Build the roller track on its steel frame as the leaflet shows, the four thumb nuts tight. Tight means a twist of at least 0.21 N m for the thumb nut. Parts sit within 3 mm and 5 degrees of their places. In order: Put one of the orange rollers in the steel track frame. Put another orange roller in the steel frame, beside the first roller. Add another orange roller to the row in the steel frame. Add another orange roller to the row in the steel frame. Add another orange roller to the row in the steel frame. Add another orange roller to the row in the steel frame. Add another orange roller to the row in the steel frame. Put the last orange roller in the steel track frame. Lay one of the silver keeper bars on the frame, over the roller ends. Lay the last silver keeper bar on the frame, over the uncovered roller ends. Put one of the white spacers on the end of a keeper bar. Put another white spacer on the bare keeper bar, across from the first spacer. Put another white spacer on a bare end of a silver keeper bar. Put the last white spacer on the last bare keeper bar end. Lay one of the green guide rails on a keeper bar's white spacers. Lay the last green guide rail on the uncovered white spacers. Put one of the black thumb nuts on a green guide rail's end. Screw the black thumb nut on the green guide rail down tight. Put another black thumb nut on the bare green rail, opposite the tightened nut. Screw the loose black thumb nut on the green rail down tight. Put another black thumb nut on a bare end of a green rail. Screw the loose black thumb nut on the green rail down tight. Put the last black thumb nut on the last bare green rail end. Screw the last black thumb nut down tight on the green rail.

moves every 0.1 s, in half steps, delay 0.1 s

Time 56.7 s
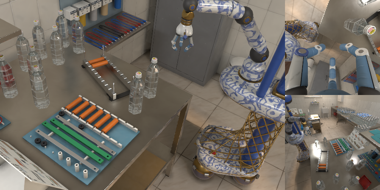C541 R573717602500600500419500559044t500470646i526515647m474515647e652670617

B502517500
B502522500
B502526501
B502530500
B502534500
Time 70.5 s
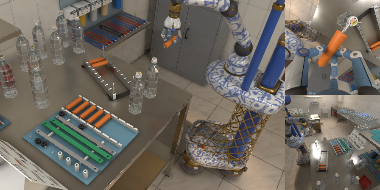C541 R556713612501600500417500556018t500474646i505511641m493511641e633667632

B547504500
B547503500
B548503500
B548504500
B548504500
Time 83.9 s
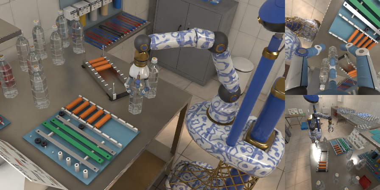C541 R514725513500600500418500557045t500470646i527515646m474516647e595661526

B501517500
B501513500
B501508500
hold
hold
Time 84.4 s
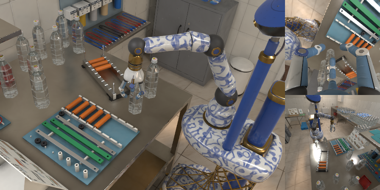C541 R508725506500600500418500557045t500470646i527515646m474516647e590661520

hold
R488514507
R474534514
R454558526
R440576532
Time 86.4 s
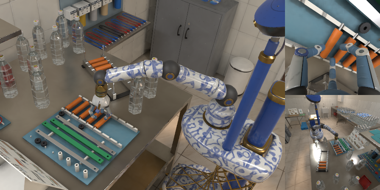C541 R471785528501600500418501557045t500470646i527515646m474516647e550701526

hold
hold
R502510500t500495500i504502500m496502500
R504522501502500500500
R502530500
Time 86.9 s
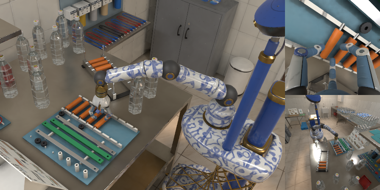C541 R472786528500600500418500557049t500467647i528516646m472517647e550701526

R502532500t500499500
R500528500
R500524500
R500512500
hold
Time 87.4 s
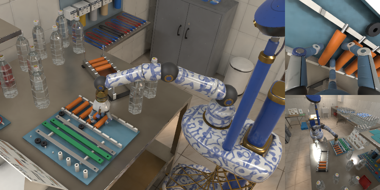C541 R472794528500600501418500557054t500465647i530517646m470518647e549704526

hold
Rt500503500i498499500m502498500
Rt500508500i493496500m507496500
Rt500512500i490494500m510494500
Rt500512500i490494500m511494500
Rt500501499i498499499m502499499
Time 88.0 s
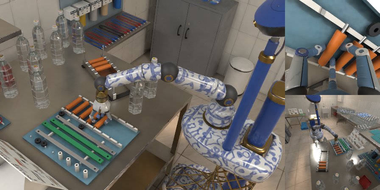C541 R472794528500600501418500557038t500473647i524514647m477514647e549704526

Rt500509495i489493494m511493494
Rt500518490i480487487m520486487
Rt500523489i476484485m524484485
Rt500522490i481486488
Rt500524489i486486491m515486490
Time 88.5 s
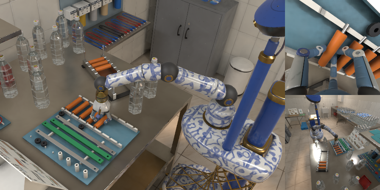C541 R472794528500600501418500557021t500474646i510511641m490512641e549704526

Rm511486491
hold
hold
R500480500
R502454500
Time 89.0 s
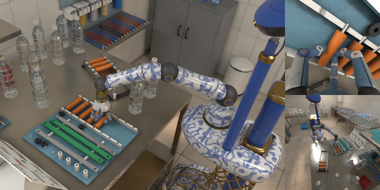C541 R472794528500600501418500557019t500474646i507511641m493511641e549704526

R502422499
R505398497
R510380494
R517374492
R524370486
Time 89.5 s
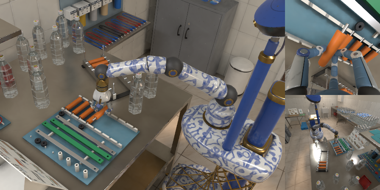C541 R473772528500600501418499557019t500474646i507511641m493511641e553695525

R532372479
R542378473
R552384468
R565392457
R574406451
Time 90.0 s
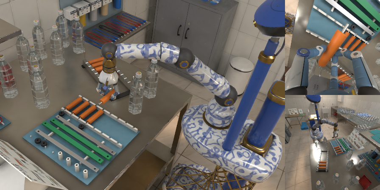C541 R482739521499600501418499557019t500474646i506511641m493511641e564680523

R582426445
R587444444499500498500
R572468452
R550484467
R525494484
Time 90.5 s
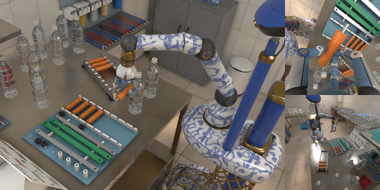C541 R502722508499600501418499557019t500474646i506511641m493511641e583665519

hold
hold
R500500500
hold
B500497500
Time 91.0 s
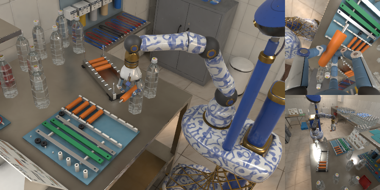C541 R505721505500600500418500557019t500474646i506511641m493511641e585663519

B500491500
B499485500
B499478500
B499472500
B498466500
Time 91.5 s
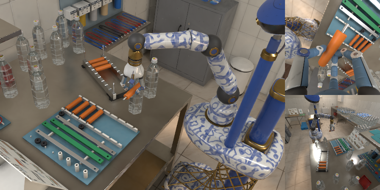C541 R509721511500600500418500557019t500474646i506511641m493511641e589663524

B498461500
B498455500
B498451499
B498447500
B498445500
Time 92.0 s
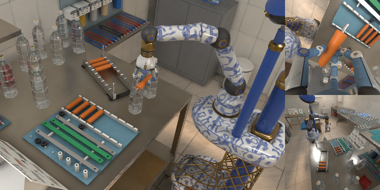C541 R525721533500600500418500557019t500474646i506511641m493511641e606663546

B497441500
B497438500
B497438500
B497437499
B497437499
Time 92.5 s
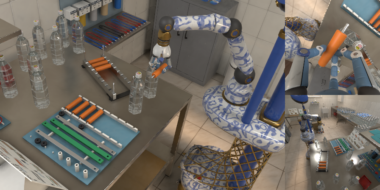C541 R543721556500600500418500557019t500474646i506511641m493511641e622663567

B497436500
B497439500
B497441500
B498444500
B498447500
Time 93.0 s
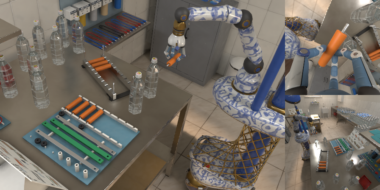C541 R563721582500600500418500557019t500474646i506511641m493511641e642663593

B498450500
B498456499
B498461500
B498466500
B499472500
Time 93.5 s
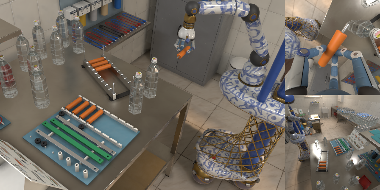C541 R579721602500600500418500557019t500474646i506511641m493511641e659663616

B499478500
B499484500
B500491500
hold
B503500500
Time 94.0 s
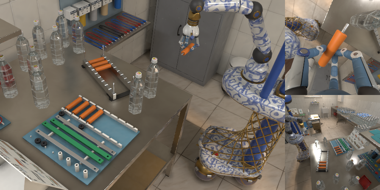C541 R584721608500600500418500557019t500474646i506511641m493511641e664663622

B507501500
B512501500
B517501500
B521502500
B525502500
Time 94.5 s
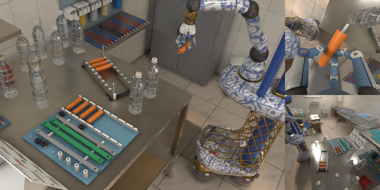C541 R578721611500600500418500557019t500474646i506511641m493511641e660663624

B529502500
B533503500
B536503500
B538503500
B542503500
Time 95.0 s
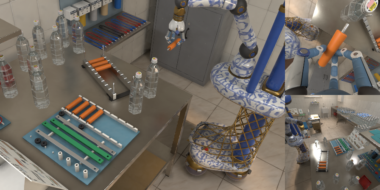C541 R564721620500600500418500557019t500474646i506511641m493511641e646663632

B544503500
B545503500
B546503500
B548503500
B548504500
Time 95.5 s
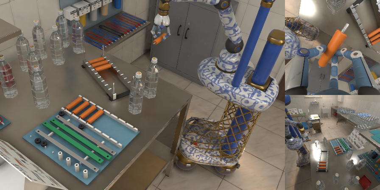C541 R541721634500600500418500557019t500474646i506511641m493511641e621663647

B549504500
B547503500
B547503500
B546503500
B544503500
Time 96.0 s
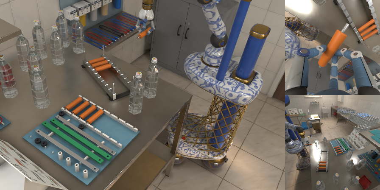C541 R521721646500600500418500558019t500474646i506511641m493511641e604663658

B542503500
B540503500
B536503500
B533503501
B529502500
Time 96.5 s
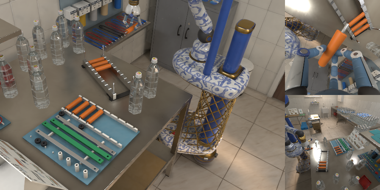C541 R501721657500600500418500557019t500474646i506511641m493511641e582663671

B526502500
B522501500
B517501500
B513501500
B509501500
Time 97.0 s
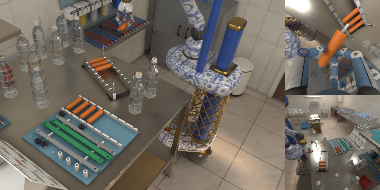C541 R493721663500600500418500557019t500474646i506511641m493511641e574663676

hold
hold
hold
hold
hold
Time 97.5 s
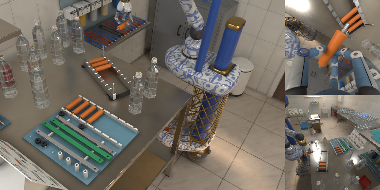C541 R491721663500600500418500557019t500474646i506511641m493511641e572663677

hold
R492512490500502500500
R483532477502504500500
R471554462503508503500
R463574449505512505500
